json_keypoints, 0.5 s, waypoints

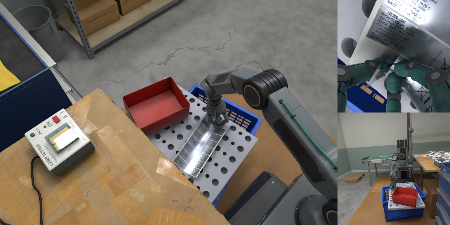R 571 -157 408, -31 -7 -95, 93 21 -31, 9, tips 0 -18 147, 7 5 146, -9 5 146. Camera 313 415 1470, 38 -34 -86, -68 -73 0
{"arm": {"points": [608.2, -148.3, 521.7, 558.0, -160.0, 412.3, 584.9, -153.9, 403.2], "thumb": [0.0, -18.5, 146.6], "index": [7.1, 5.4, 146.0], "middle": [-8.8, 5.3, 146.0]}}

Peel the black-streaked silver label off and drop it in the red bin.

{"arm": {"points": [608.6, -149.5, 524.1, 550.8, -162.8, 417.3, 592.5, -153.4, 403.1], "thumb": [0.0, 10.4, 128.0], "index": [-24.6, -14.1, 114.8], "middle": [23.7, -13.9, 115.6]}}
